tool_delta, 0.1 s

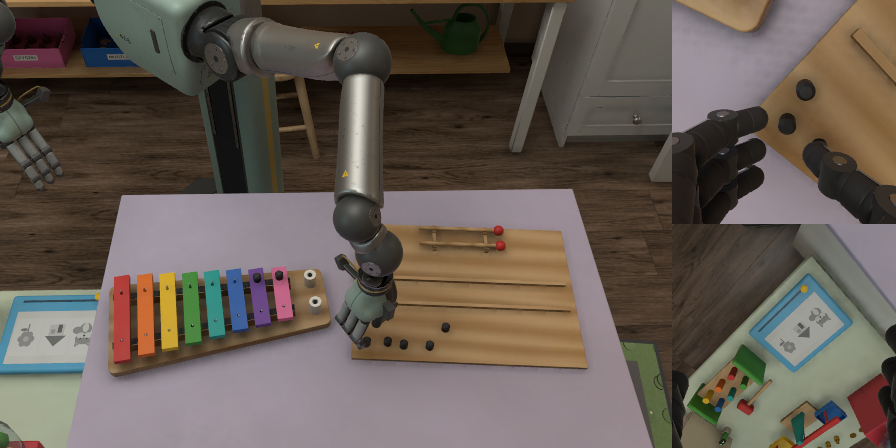R -610 1006 953, 0 100 0, 78 0 -63, 126, tips 0 -75 145, 23 74 147, 0 74 147, -23 74 147. L 66 1138 653, -4 100 -1, 82 4 58, 24, tips 0 22 145, 23 -20 147, 0 -20 147, -23 -20 147. Base. Camera 1210, 0 79 62, 100 -1 0

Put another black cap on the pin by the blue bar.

R500500500 L500501503500499500501t500500500i500500500m500500500r500500500 B500500500
